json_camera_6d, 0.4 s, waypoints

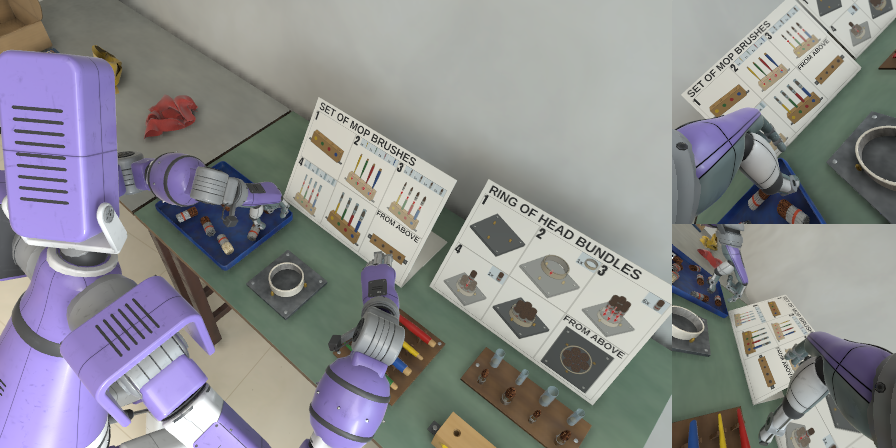R 91 134 1037, 25 24 94, -10 -96 27, 96, tips 15 -12 123, 21 106 124, 4 106 125, -13 107 122. L -155 -12 1245, 7 55 83, -85 47 -24, 25, tips 15 -18 124, 15 -74 125, 6 -43 74, -10 -40 66. Base. Camera 1062, 0 -63 -78
{"right": {"position": [0.091, 0.134, 1.037], "rotation": [-0.964, 0.164, 0.211, -0.104, -0.957, 0.271], "gripper": 0.096, "thumb": [0.015, -0.012, 0.123], "index": [0.021, 0.106, 0.124], "middle": [0.004, 0.106, 0.125], "ring": [-0.013, 0.107, 0.122]}, "left": {"position": [-0.155, -0.012, 1.245], "rotation": [0.520, 0.695, -0.497, -0.851, 0.468, -0.237], "gripper": 0.025, "thumb": [0.015, -0.018, 0.124], "index": [0.015, -0.074, 0.125], "middle": [0.006, -0.043, 0.074], "ring": [-0.010, -0.040, 0.066]}, "base": [0.000, 0.000, 0.000]}

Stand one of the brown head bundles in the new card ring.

{"right": {"position": [0.091, 0.134, 1.037], "rotation": [-0.964, 0.164, 0.211, -0.104, -0.957, 0.271], "gripper": 0.096, "thumb": [0.015, -0.012, 0.123], "index": [0.021, 0.106, 0.124], "middle": [0.004, 0.106, 0.125], "ring": [-0.013, 0.107, 0.122]}, "left": {"position": [-0.179, -0.063, 1.315], "rotation": [0.640, 0.766, -0.051, -0.747, 0.606, -0.275], "gripper": 0.017, "thumb": [0.015, -0.025, 0.124], "index": [0.016, -0.066, 0.124], "middle": [0.006, -0.043, 0.073], "ring": [-0.010, -0.040, 0.065]}, "base": [0.000, 0.000, 0.000]}
